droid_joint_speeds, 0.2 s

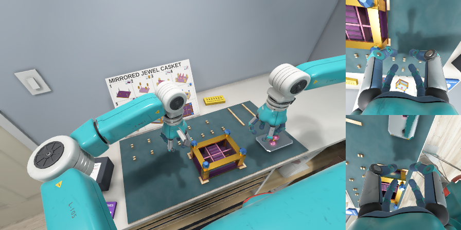R joints 90 67 -66 130 -75 90 116, 341 -199 154, 0 0 -100, -84 54 1, 39, tips 0 -27 123, 27 0 123, 0 26 123, -26 0 123. L joints 90 43 -65 105 -84 97 -139, 425 105 145, 1 0 -100, -77 64 0, 38, tips 0 25 123, 26 0 123, 0 -26 123, -26 0 123. Torso joints 360. Base. Camera 93 191 611, 71 -19 -68, -33 -94 -9

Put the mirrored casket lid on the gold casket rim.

[-0.47, 0.77, 0.16, 0.02, -0.09, -0.03, -1.80, 0.69, 0.000, 0.000, 0.000, 0.000, 0.000, 0.000, 0.000, 0.000, 0.000, 0.000, 0.000, 0.000, -0.22, 0.50, 0.08, 0.30, -0.01, -0.03, -0.24, 0.70, 0.000, 0.000, 0.000, 0.000, 0.000, 0.000, 0.000, 0.000, 0.000, 0.000, 0.000, 0.000, 0.000, 0.000, 0.000, 0.00]
